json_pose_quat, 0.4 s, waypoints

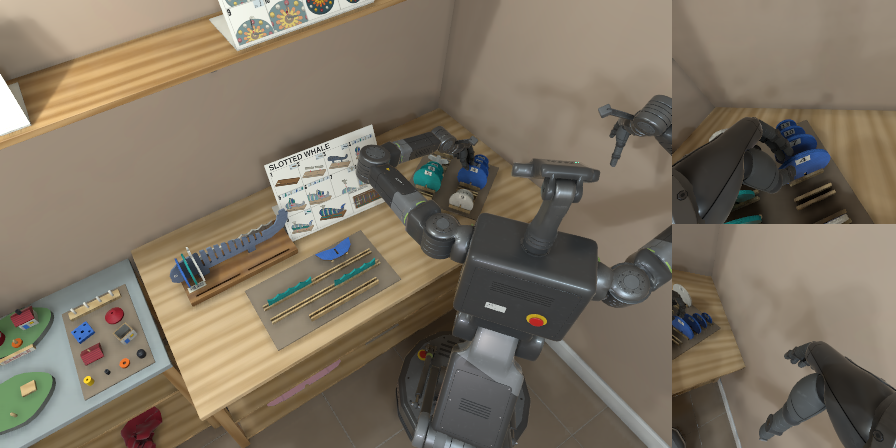R 408 -157 456, 0 0 -100, 100 0 0, 96, tips 15 -12 123, 21 106 124, 4 106 125, -13 107 122, -28 104 102. L 577 217 117, -4 -40 -91, -99 10 0, 14, tips 15 -32 124, 24 -61 126, 6 -61 125, -10 -41 66, -22 -40 59. Base. Camera -738 172 1360, 56 26 -79, 37 -93 -4
{"right": {"position": [0.408, -0.157, 0.456], "rotation": [0.000, -0.708, -0.706, 0.000], "gripper": 0.096, "thumb": [0.015, -0.012, 0.123], "index": [0.021, 0.106, 0.124], "middle": [0.004, 0.106, 0.125], "ring": [-0.013, 0.107, 0.122], "little": [-0.028, 0.104, 0.102]}, "left": {"position": [0.577, 0.217, 0.117], "rotation": [0.154, 0.656, -0.726, 0.138], "gripper": 0.014, "thumb": [0.015, -0.032, 0.124], "index": [0.024, -0.061, 0.126], "middle": [0.006, -0.061, 0.125], "ring": [-0.010, -0.041, 0.066], "little": [-0.022, -0.040, 0.059]}, "base": [0.000, 0.000, 0.000]}

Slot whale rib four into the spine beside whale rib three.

{"right": {"position": [0.408, -0.156, 0.457], "rotation": [0.001, -0.708, -0.706, 0.000]}, "left": {"position": [0.577, 0.218, 0.105], "gripper": 0.000, "thumb": [0.015, -0.038, 0.124], "index": [0.024, -0.051, 0.126], "middle": [0.006, -0.053, 0.125], "little": [-0.021, -0.040, 0.058]}}
